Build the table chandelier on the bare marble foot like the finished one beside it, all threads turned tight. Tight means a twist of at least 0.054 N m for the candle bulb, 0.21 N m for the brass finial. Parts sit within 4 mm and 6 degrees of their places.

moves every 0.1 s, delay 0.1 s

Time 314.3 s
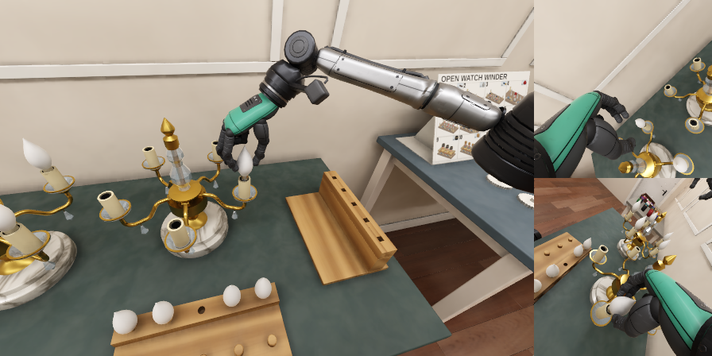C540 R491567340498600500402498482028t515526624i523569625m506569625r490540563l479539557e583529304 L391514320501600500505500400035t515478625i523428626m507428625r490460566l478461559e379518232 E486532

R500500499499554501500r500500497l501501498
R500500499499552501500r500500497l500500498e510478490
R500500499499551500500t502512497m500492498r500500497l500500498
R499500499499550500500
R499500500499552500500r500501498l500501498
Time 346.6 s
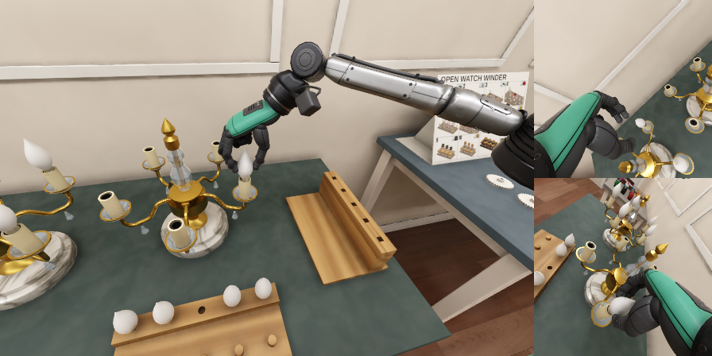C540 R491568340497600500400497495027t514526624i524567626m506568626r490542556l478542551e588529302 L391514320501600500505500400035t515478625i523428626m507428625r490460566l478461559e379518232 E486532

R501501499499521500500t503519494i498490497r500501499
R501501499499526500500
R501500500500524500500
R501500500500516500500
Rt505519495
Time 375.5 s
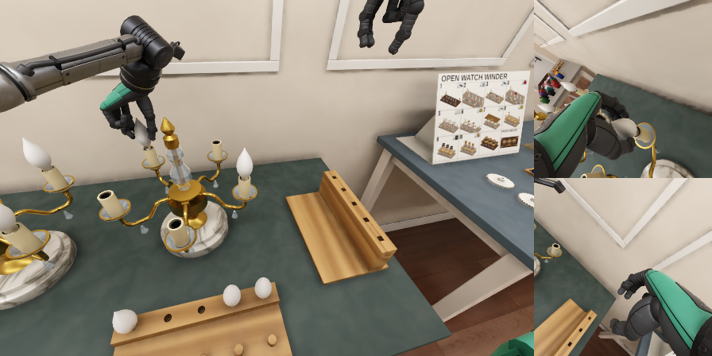C540 R552514361500600500457500590044t515517624i524576625m506576625r490540566l479539560e606510282 L425566366502600498596498472032t515477624i524430625m507430625r490460566l479461560e423524278 E486532

L499499499500520499500t500492498i500503499m499503499r500500498l500499498
L499500500500539499500t501487496i499505498m500505497r500500497l501500497
L499500500501552499500t501487497i499506499m500506498r500500497l501500497
L499499500502555498500t501486497i499507499m500507498r500500497e454506471
L499499500502556498500r500500497l501500497
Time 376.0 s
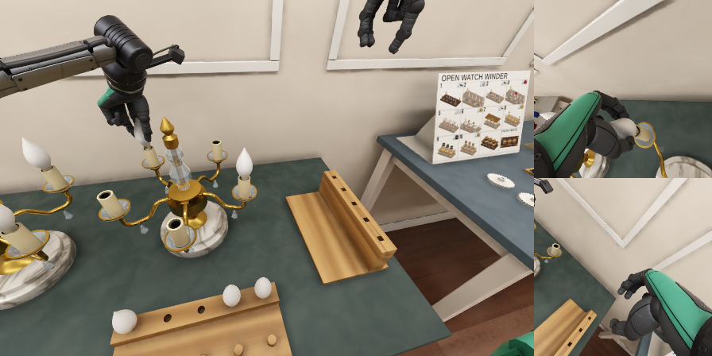C540 R552514361499600500457500590044t515517624i524576625m506576625r490540566l479539560e606510282 L425566366502600497579497439028t515475624i523431625m506431625r490460564l479461557e409525272 E486532

L500500500501556498500t500486497r500500497
L500500500501555498500m500506498r500500497l500500498
L500500500501554498500
L499500500502554498500t500488497i499506499m500505499r500499497l500499498e504511505
L500499500502553498500t500489498
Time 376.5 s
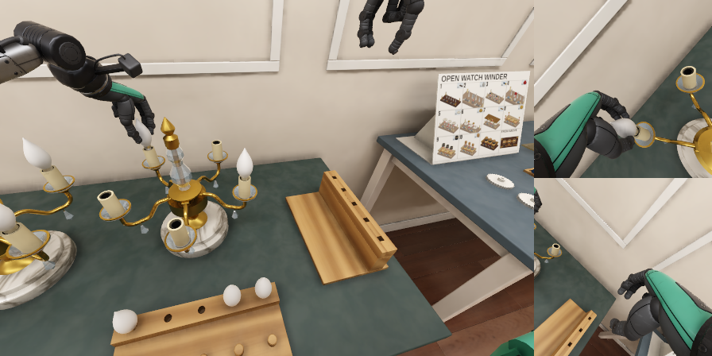C540 R551514361500600500457500590044t515517624i524576625m506576625r490540566l479539560e606510282 L425566366501600497494497400028t515474624i524431625m506432625r490460559l479461554e398531264 E486532

L500499500502540498500i500505499
L501500500501520499500t500490498r499499499l500499499
L500500499500506500500t500492498i500504499m500504499
Lt500493498i499503499m500503499r500498499
Lt500495498i499502499m500502499r500499500
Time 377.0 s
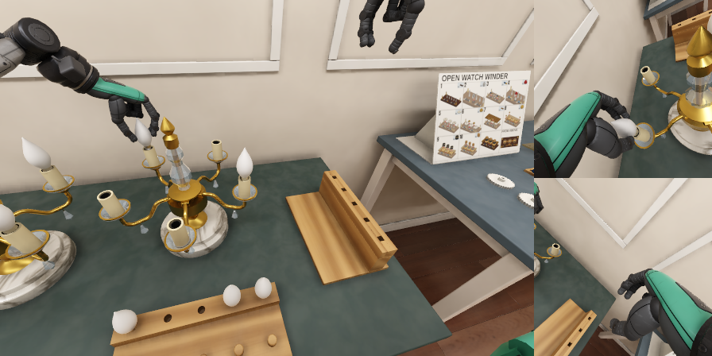C540 R552514361500600500457500590044t515517624i524576625m506576625r490540566l479539560e606510282 L425566366502600498435500424028t515475625i524432625m506432625r490459557l479459552e404533269 E486532

Lt500495499r500500501l500500501
L500499500500499500500t500497500i500501500m500501500
L500499501500498500500t500500501i501500500m500500501r500500499l500500499
L500499501500484500500t500501500i500499500m500499500r500500499l500500499
L500499500499465501500t500501500i500498500m500498500
L500500499499452502500t500501499i500497500m500497499
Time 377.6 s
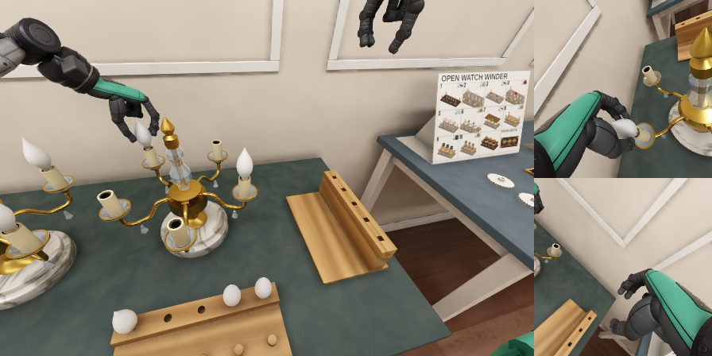C540 R551514361500600500457500590044t515517624i524576625m506576625r490540566l479539560e606510282 L425566366502600498441500419031t514477625i524431625m506431626r490458556l478459551e402533268 E486532

L500499499499447501500t500503500i500497500m500496500e490484490
L501499500500446501500t500504500i500497500m500496500r500501502l500500501
L501499500499445501500r500501506l501501505
L502500500499444501500r500500505l501501504
L501500501499443501500i500499500r500501503l501502504e534487523
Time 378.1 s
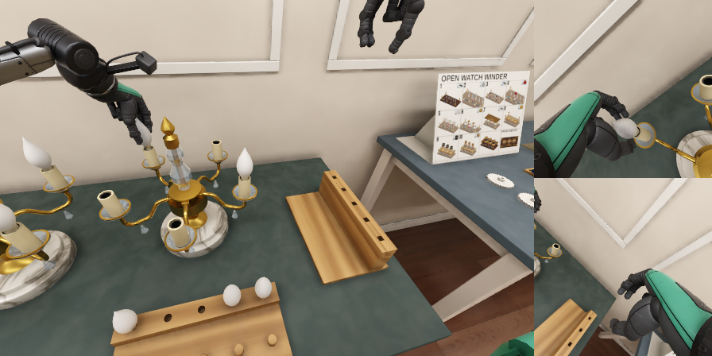C540 R551514361500600500457500590044t515517624i524576625m506576625r490540566l479539560e606510283 L425566366502600498518498402039t514480625i524427625m506426625r490459558l478459552e399527265 E486532

L501499500499443502500t501500500r500500502l501502503
L500498500498443502500r500500502
L502500499498453501500r500500502l500500502
L502501498499474501500r500500502
Lr500500502
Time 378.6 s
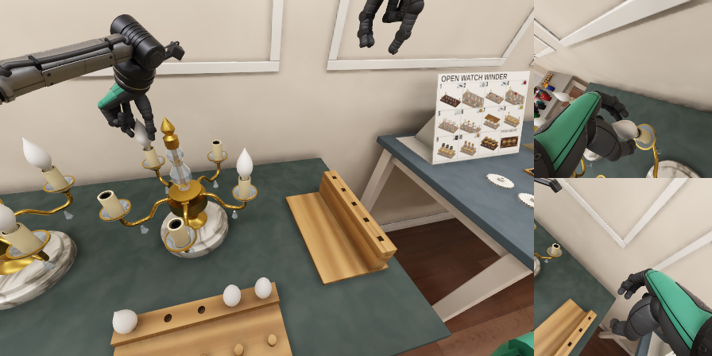C540 R551514361500600500457500590044t515517624i524576625m506576625r490540566l479539560e606510283 L425566366502600499592498460041t515481625i524425625m506425625r490459563l479462558e421524277 E486532

Ll500499501
hold
L501500500499501499500t500494500i500505500m500505500
L501500500499502499500
L500500500499503499500t500495500i500505500m500505500
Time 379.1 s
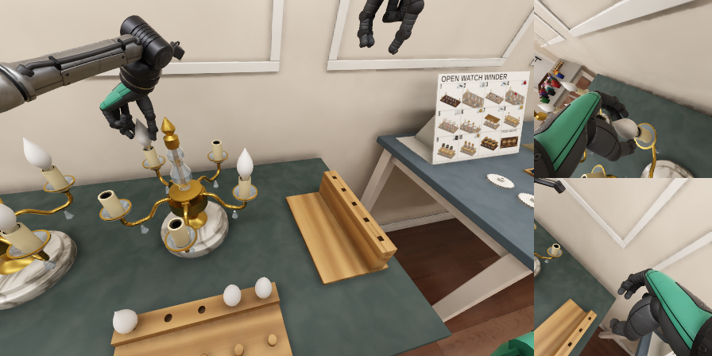C540 R551514361500600500457500590044t515517624i524576625m506576625r490540566l479539560e606510283 L425566366502600499596498473040t515481625i524426625m506425625r490459566l479461559e424524278 E486532

L499500499500503500500i500501500m500501500
L500500500500512500500t500493498i499503499m500503499r500500499l500500499
L500500500501532499500t501488497i499505499m500505498r500500497l501500497e464496484
L499500500501548498500t501487497i499506499m500506498
L498500499501554498500t501487497i499507499m500507498r500500497l501499497
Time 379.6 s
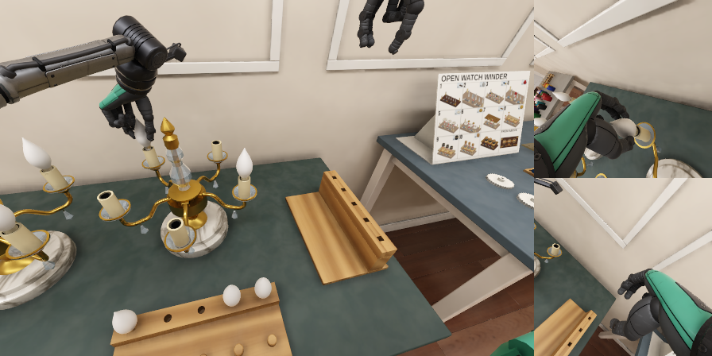C540 R551514361499600500457500590044t515517624i524576625m506576625r490540566l479539560e606510282 L425566366502600497588497452029t515474624i524431625m506431625r490459564l479461558e416524275 E486532

L499500499501555498500t501486497r500500497
L499500500502556498500l500500498e469510478
L500500500502556498500r500500497l500500498
L500500500502555497500t500487497l500500498
L499500500501553497500t500488497i500506499m500505499r500499497l500499498
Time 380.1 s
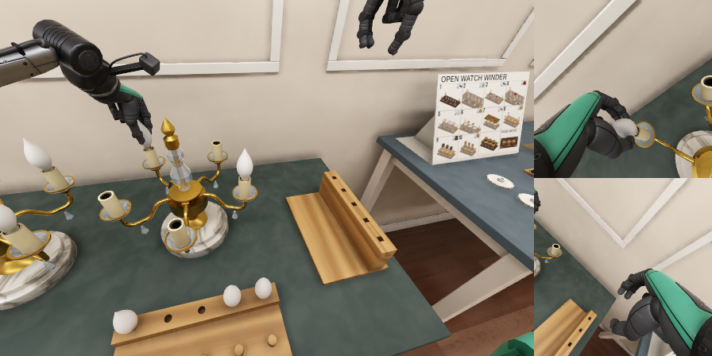C540 R551514361500600500457500590044t515517624i524576625m506576625r490540566l479539560e606510283 L425567366502600497510497401028t516474624i523431625m506432625r490459560l479460554e398528264 E486532

L499500500501553498500t500489498l500499498
L500500500502547498500t500490498i500505499m500504499
L501500500502529498500t500492498i499504499r499499499l500499499
Lt500493498i499503499m500503499r499499499l500499499
Lt500494498m500502499
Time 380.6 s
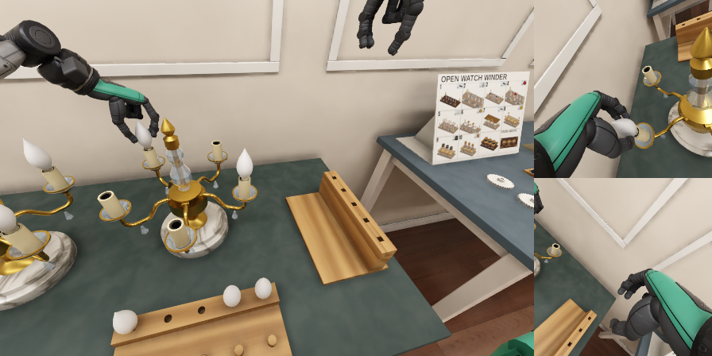C540 R551514361500600500457500590044t515517624i524576625m506576625r490540566l479539560e606510282 L425567366503600498436500423028t515474625i524431625m506432625r490458557l478459552e404534269 E486532

Lm500503499r500499500l500500501
Lt500495499i500502499m500502499
L500500500500499501500t500499500i500501500m500501500r500501500l501500500
L500500500500491502500t500501500i500499500m500499500r500501500l500500499
L500499500500473502500t500501500i500498500m500498500e481495485
L499500500500456502500t500501500i500497500m500498500
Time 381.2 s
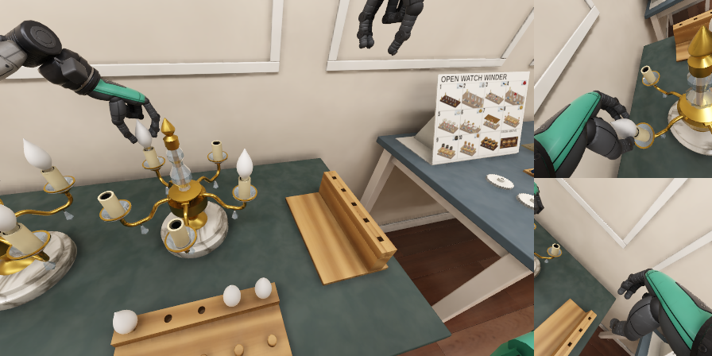C540 R551514361500600500457500590044t515517624i524576625m506576625r490540566l479539560e606510282 L425567366502600498436500423030t515476624i524431625m506431625r490458557l478458552e403534268 E486532

L500500499500448501500t500502500i500497500m500497500
L501499500500446501500t500504500i500496500m500496500r500500502l501500501
L501499500499445501500i500498500r500501504l501503503e509484505
L501499500499444501500i500499500r500501503l500501504
L501499500499443501500r500501506l500501503
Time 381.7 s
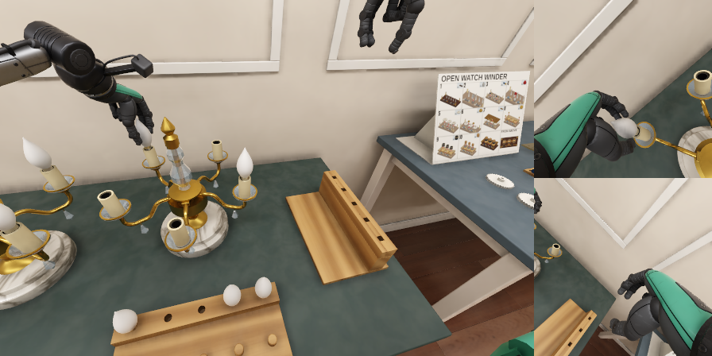C540 R551514361500600500457500590044t515517624i524576625m506576625r490540566l479539560e606510283 L425567366502600498520498402039t514480624i524426625m506426625r490459559l478459553e398527264 E486532

L501500500499443501500e540489526
L501499500499443501500r500500504l501500502
L501498500499447502500r500500502
L502500499499466501500l500500502
L501500498499486501500r500500501l500500502
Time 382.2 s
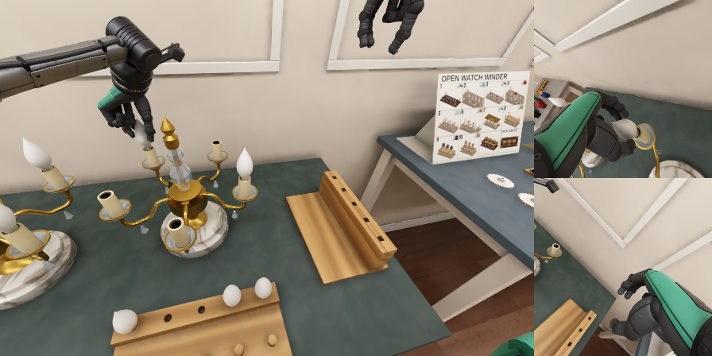C540 R551514361500600500457500590044t515517624i524576625m506576625r490540566l479539560e606510282 L425566366502600499589498454040t514481624i524426625m506426625r490460565l478460556e419523276 E486532

L499500498499497500500
hold
Ll500500501
hold
hold
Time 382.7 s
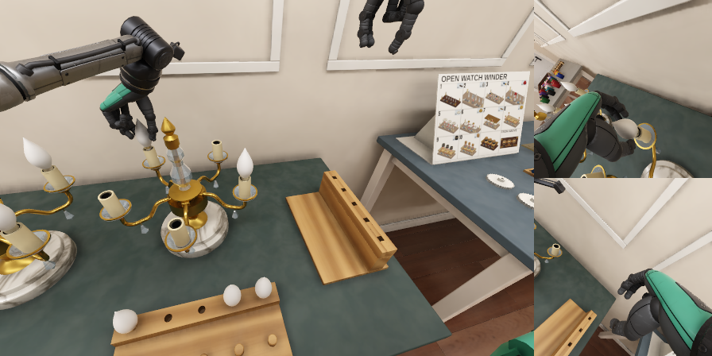C540 R551514361500600500457500590044t515517624i524576625m506576625r490540566l479539560e606510283 L425566366502600499596498473040t514481624i524426625m506426625r490460566l478460559e423524278 E486532

L501500500l501501501
hold
hold
L500500500
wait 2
L500499500500501500500t501495500i500504500m500505500
L500499500500502500500
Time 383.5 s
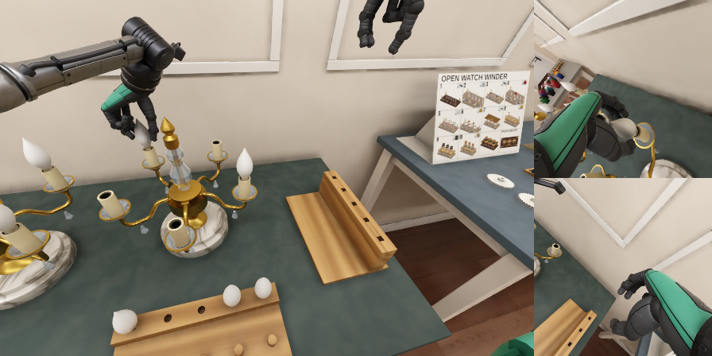C540 R551514361500600500457500590044t515517624i524576625m506576625r490540566l479539560e606510282 L426567366502600498596498473040t514481624i524426625m506426625r490460566l479461560e424524278 E486532

L499499500500503499500i500504500m500505500
L500499500500506499500t500499500i499500500m500501500
L500500500500524499500t500495499i499502500m500502499r500500499l500500499
L499500500501543499500t501489498i499504499m500505498r500500497l500500497e454497478
L498500499501553499500t500491498l501500497
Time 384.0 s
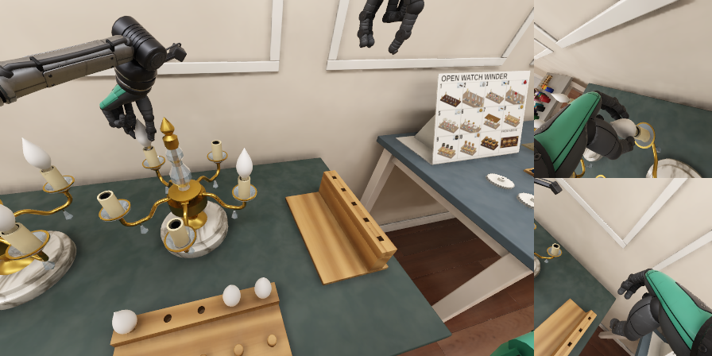C540 R551514361499600500457500590044t515517624i524576625m506576625r490540566l479539560e606510282 L426567366502600498587497451030t515475624i523430625m506431625r490460566l479461559e418524276 E486532

L499500499501555499500t500490498i500504499r500500497
L499500500501556498500t500488497i500504499r500500497l501499497
L499500500502556498500i500505499m500505499r500500497e473512480
L499500500502555498500t501487497i500506499m500506498r500500497l500500498
L499499500502554498500r500500497l500500498
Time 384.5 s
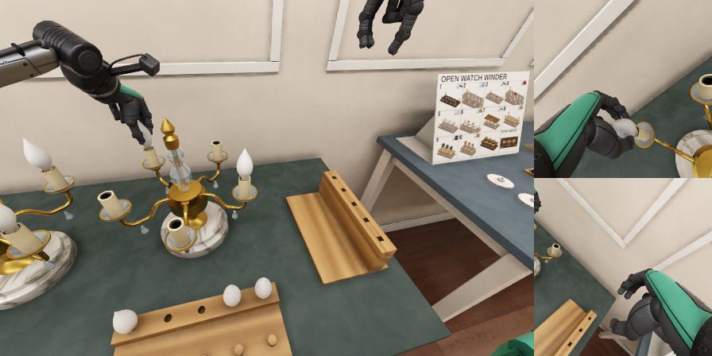C540 R551514361500600500457500590044t515517624i524576625m506576625r490540566l479539560e606510283 L425567366501600498509498400028t516474624i524431625m506431625r490460561l479460555e399527264 E486532

L499500501501553498500i499506499m500507498l500500498
L500500501501552498500
L501500501502537498500t499487497r500499498l500499498
L501500500
L500499500500504499500
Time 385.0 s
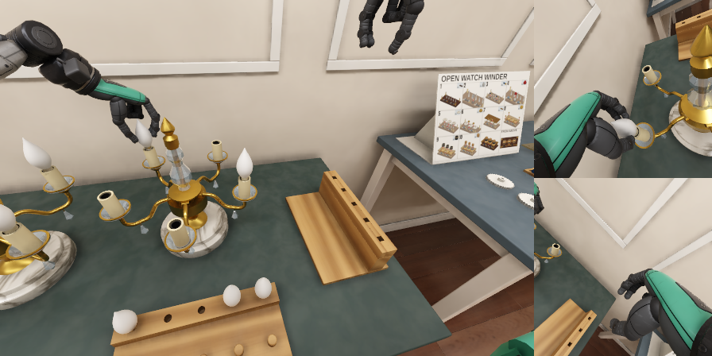C540 R551514361500600500457500590044t515517624i524576625m506576625r490540566l479539560e606510282 L425567366502600499436500423028t516474624i524432625m506432625r491460557l479460552e403533268 E486532

Lr499499499l500499499
L500500500500500500500
hold
Lr500498500
hold
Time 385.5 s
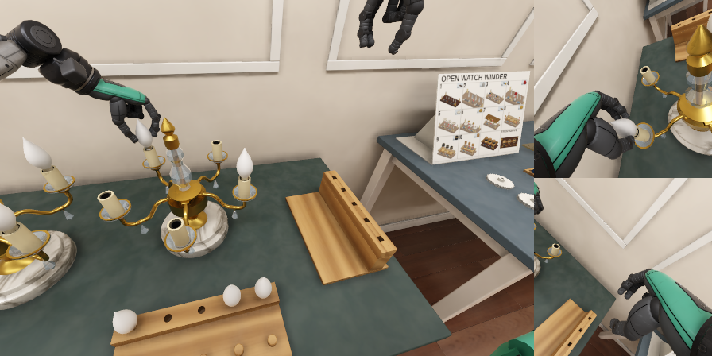C540 R551514361500600500457500590044t515517624i524576625m506576625r490540566l479539560e606510283 L425567366502600499435500424028t516474624i524432625m506432625r490458556l478458551e404533269 E486532

hold
L499499500
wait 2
L499499500500499500500t500489498i499505499m500505499
L499499500500494500500t500495499i500502499m500502499
L499499500499478501500t500501500i500499500m500500499e485495487
L499500500499460501500t500501500i500499500m500499500
L499500499499450501500t500502500i500498500m500498500
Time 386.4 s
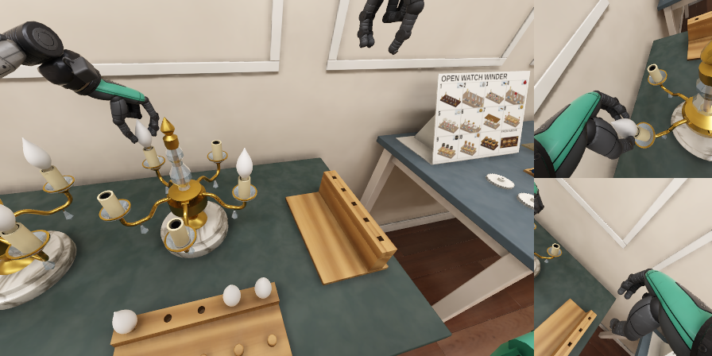C540 R552514361500600500457500590044t515517624i524576625m506576625r490540566l479539560e606510282 L425566366502600498452499412030t516476624i524431625m506431625r490457556l478458551e401533267 E486532

L501500499499448501500t500502500i500498500m500497500
L501500500499446501500t500504500i500496500m500496500
L501500501499444501500e517483512
L501499501499443501500m500498500r500500503l500501501
L501498500499444502500r500502506l500502505
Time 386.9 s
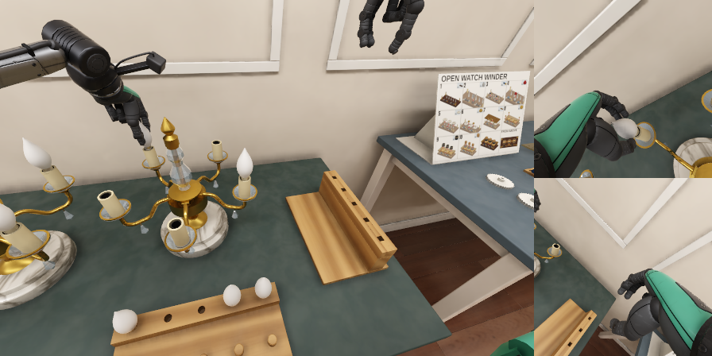C540 R551514361500600500457500590044t515517624i524576625m506576625r490540566l479539560e606510283 L425567366503600498542497409039t515480624i524426625m506427625r490457556l478459551e400526265 E486532

L501499499499444502500m500499500r500501504l500501504
L501500499498444501500r500502505l501501506e557498530
L502501499498459501500
L503500498499480501500r500501503l501501504
Lr500500502l500500502
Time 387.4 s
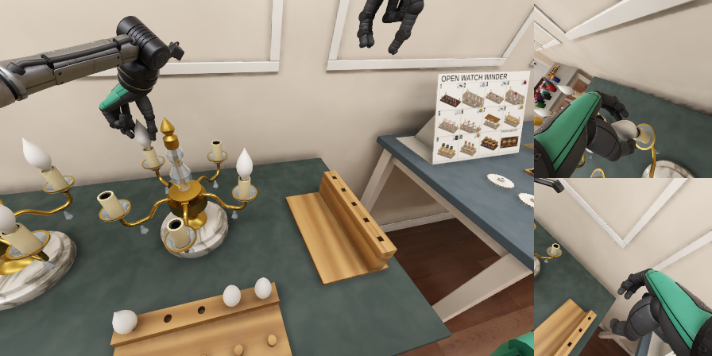C540 R551514361500600500457500590044t515517624i524576625m506576625r490540566l479539560e606510282 L425567366502600499596498472040t516480624i524426625m506426625r490460564l479461558e421523277 E486532

hold
hold
hold
hold
L501500500
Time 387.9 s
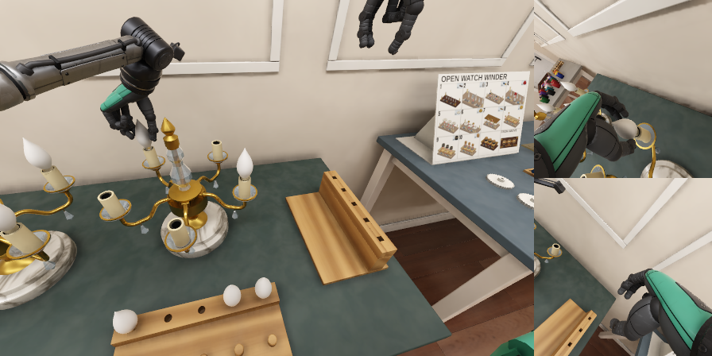C540 R551514361500600500457500590044t515517624i524576625m506576625r490540566l479539560e606510282 L425567366502600499596498473040t516480624i524426625m506426625r490460566l479461560e423523278 E486532

hold
L500500500
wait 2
L500500500500501500500t499496500i500504500m500503500
L500499499500503499500t499495500i500505500m500504500
L500499499500503499500t500495500i500505500m500504500
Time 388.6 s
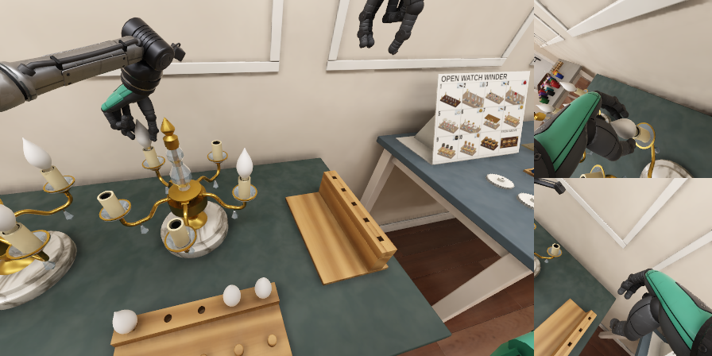C540 R551514361500600500457500590044t515517624i524576625m506576625r490540566l479539560e606510282 L425567366502600499596498473038t515479624i524427625m506426625r490460566l479461560e424524278 E486532

L500499500500507500500t500496500i500504500m500504500
L499500501500524500500t500497499i500501500m500501500
L499500500501542499500t501492498i499503499m500502499r500500498l500500498e455498479
L499500499501552498500t501486496i499505498m500505498r500500497l501500497
L499500499501555498500i499505499r500500497
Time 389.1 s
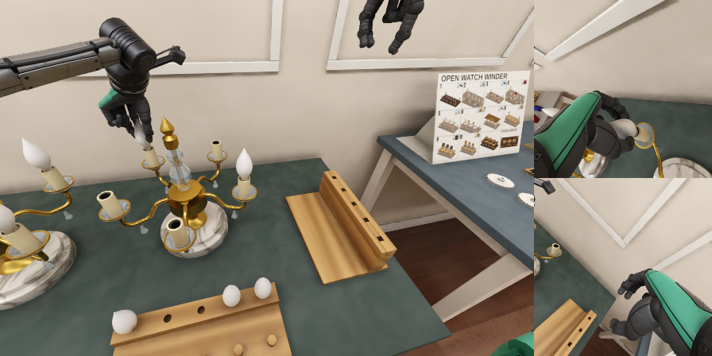C540 R552514361499600500457500590044t515517624i524576625m506576625r490540566l479539560e606510282 L425567366502600498577497436029t515475624i524431625m506431625r490459564l478461558e413523274 E486532

L499500500502556498500i499506499m500505499r500500497l501499497e465509476
L499500500502556498500r500500497
L499500500502555498500r500500497l500500498
L499500501501554498500r500500497l500500498
L499500501501553498500
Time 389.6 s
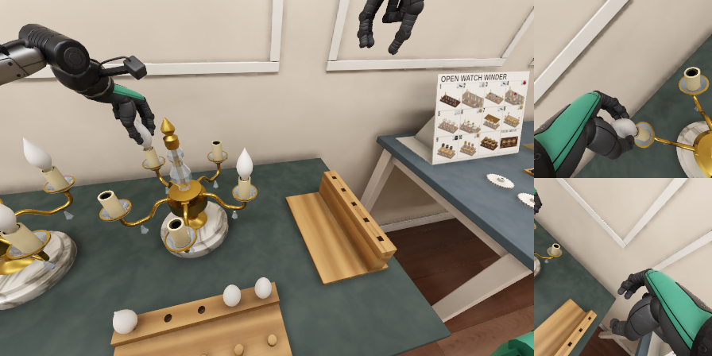C540 R551514361500600500457500590044t515517624i524576625m506576625r490540566l479539560e606510283 L425567366502600498499498400028t516474624i523431625m507431625r490460560l479460555e397528263 E486532

L500500501502552498500r500499498l500499498
L500500500502537498500
L500499500501517498500
L500499500t499487497r499499498l500499499
hold
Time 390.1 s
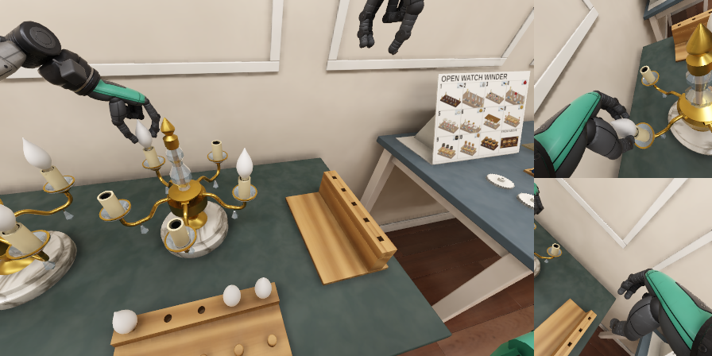C540 R551514361500600500457500590044t515517624i524576625m506576625r490540566l479539560e606510282 L425567366503600499435501424028t516474624i523431625m507431625r490459557l479459552e403533269 E486532

Lt499489498r500499499
L500499501500499501500t500496499i500502499m500502499
L500499501500497501500t501500500i500499500m500499500r500501501l500501501
L499499501499482501500t500501500r500501501e488494489
L499500500499463501500t500501500i500498500m500498500
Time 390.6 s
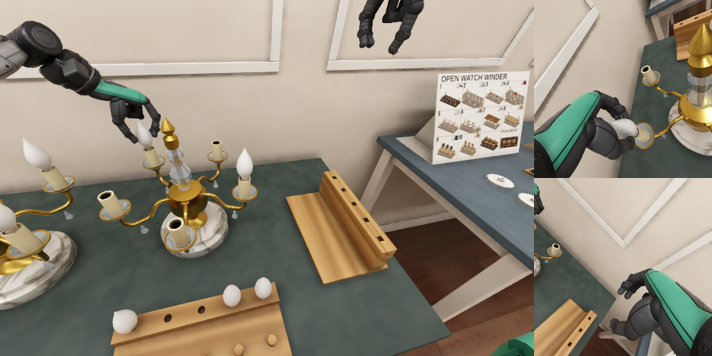C540 R551514361500600500457500590044t515517624i524576625m506576625r490540566l479539560e606510283 L425567366502600499438500422030t516476624i524431625m507430625r490459557l478459552e403533269 E486532

L500500499499452501500t500502500i500497500m500497500
L501500499499449501500t500503500i500497500m500496500
L501499500499448501500
L502500500499446501500t500502500i500498500r500500503l501501503e514483510
L501500500499444502500t500502500r500501503l501501504
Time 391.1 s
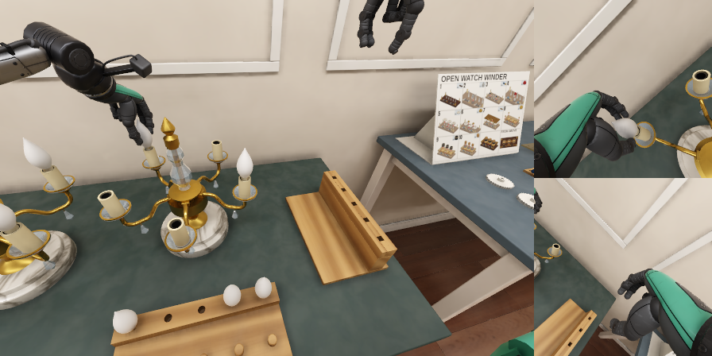C540 R551514361500600500457500590044t515517624i524576625m506576625r490540566l479539560e606510283 L425567366502600498518497402038t516479624i524427625m507426625r490459557l478459552e398527264 E486532

L500499500499443502500l500501502
L501499500499443502500r500500505l500500502e545493528
L501499500499443501500r500500505
L502499499499454501500l501500502
L502500498499474501500r500500502
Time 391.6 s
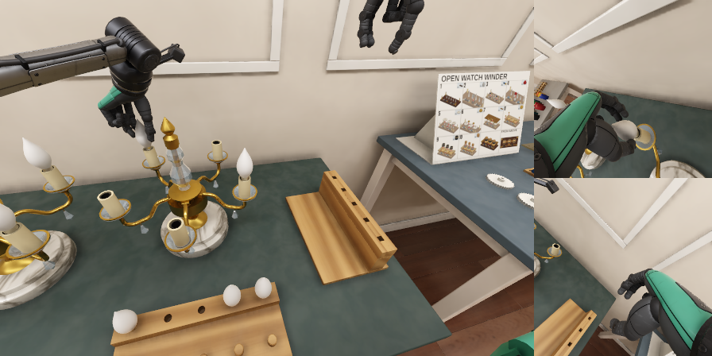C540 R551514361500600500457500590044t515517624i524576625m506576625r490540566l479539560e606510282 L425567366502600499592498460040t515480624i524426625m507426625r490460564l478460557e416522275 E486532

L501500498l500500502
Ll500500502
hold
hold
L501501500499502500500t500498500i500502500m500501500
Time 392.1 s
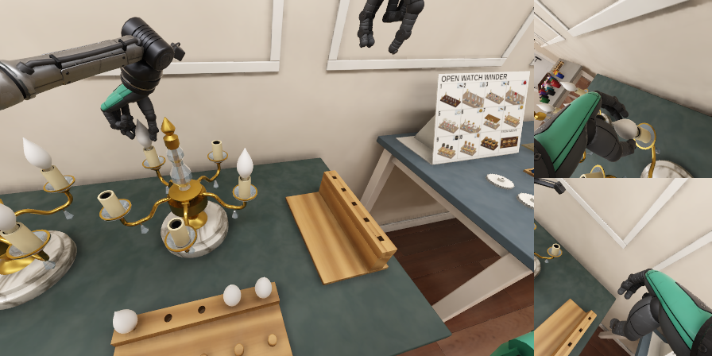C540 R551514361500600500457500590044t515517624i524576625m506576625r490540566l479539560e606510283 L425567366502600499596498473040t515480624i524426625m507426625r490460566l479461559e424523278 E486532

L501501500499503499500t500495500i500504500m500504500
L501500500500503499500i500504500
L500500500500506499500t499496500i500504500m500504500
L500500500500524500500t500499500i500501500m499500500e473494487
L499500500501543499500t500494499i500502500m500502500r500500499l500500499
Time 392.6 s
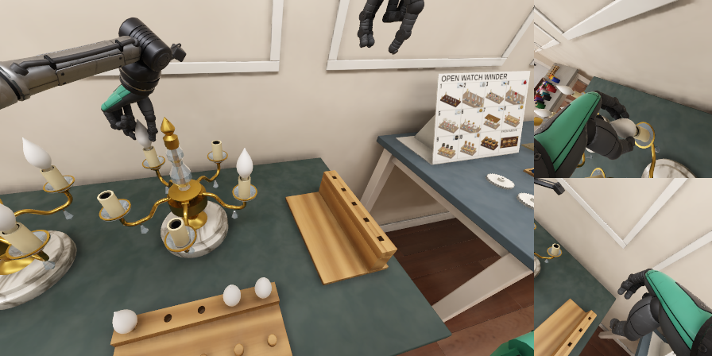C540 R551514361500600500457500590044t515517624i524576625m506576625r490540566l479539560e606510282 L426567366502600498594497465031t515476624i524430625m506430625r490460566l479461559e422523278 E486532

L499500499501553498500t501489498i499504499m500505499r500500497l500500497
L499500499501555498500t501487497i499505499m500506498l501500497
L499500500501555498500t500486497i499507499m500507498r500500497
L499500500501556498500m500507498r500500497l501499498e474512480
L499500500502555498500l500500498
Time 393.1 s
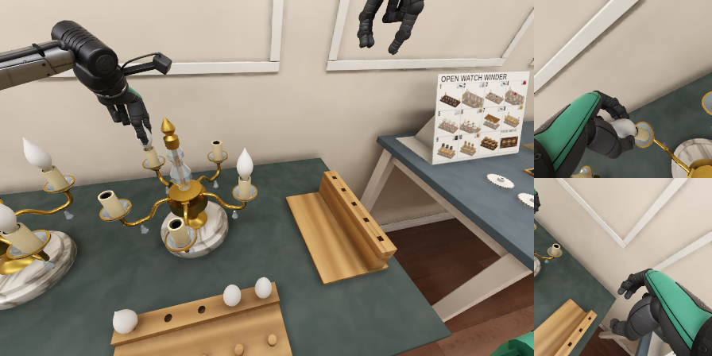C540 R551514361500600500457500590044t515517624i524576625m506576625r490540566l479539560e606510283 L426567366502600497528496404028t516474624i523432625m506431625r490460562l479461556e401525266 E486532

L499500501502554498500r500500497l500500498
L499500501501553498500t500487497i500505499l500500498
L499500501501552497500t499489497m500505499r500499497l500499498
L500500501502537497500t499490498i500504499l500499498
Lt499491498i499503499m500504499
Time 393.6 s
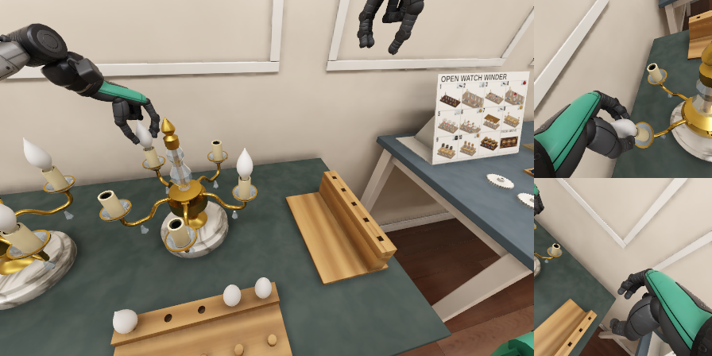C540 R551514361500600500457500590044t515517624i524576625m506576625r490540566l479539560e606510283 L425567366501600497447498415028t516475624i524432625m506431625r491460559l479460553e401532267 E486532

Lr499499499l500499499
Lt498492498i499502499m500503499r499499499l500499499
Lt499493498m500503499
L499500500t499497500i500501500m500501500
L498499500500497501500t500501500i500500501m500499500r501501501l500501501
L498499500499482501500t500501500i500499500e487494489
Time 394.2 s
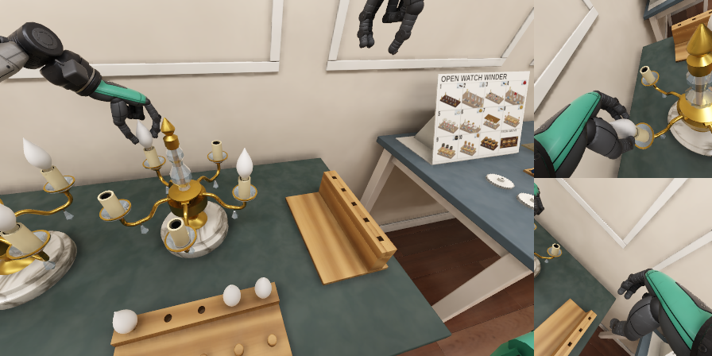C540 R551514361500600500457500590044t515517624i524576625m506576625r490540566l479539560e606510283 L425567366503600498435500424030t516476625i524431625m507431625r490458557l478458551e404533269 E486532

L498500500499463501500t500502500i500498500m500498500
L499500499499452501500t500502500i500498500
L501499499499449501500t500505500i500496500m500496500
L501499500499448501500t500504500i500496500r499500503l500500502
L502500501499446501500t499502500r499501504l500501503e514483509
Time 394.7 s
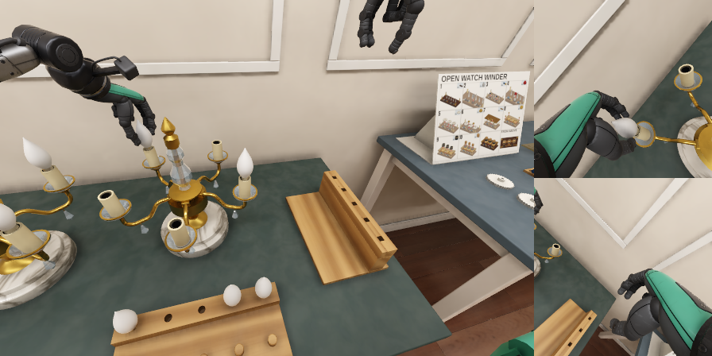C540 R551514361500600500457500590044t515517624i524576625m506576625r490540566l479539560e606510283 L425567366502600498499498400038t516480625i524427626m507427625r491459558l478459552e397528263 E486532

L501500501499444502500
L501499500499443502500r500500505l501502503
L501499500499443502500l501501503
L501499500499444502500r500499503e555496530
L501499499498454501500r500500502l501500502
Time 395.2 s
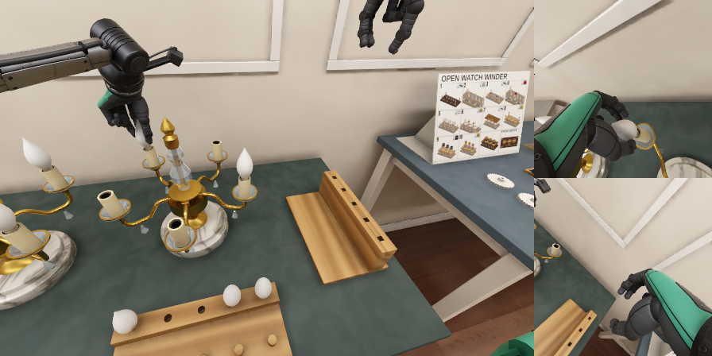C540 R551514361500600500457500590044t515517624i524576625m506576625r490540566l479539560e606510283 L425567366502600499583497444041t515481625i524425626m507426625r490460565l479461557e410522272 E486532

L502499498499474501500l500500502
hold
hold
hold
hold
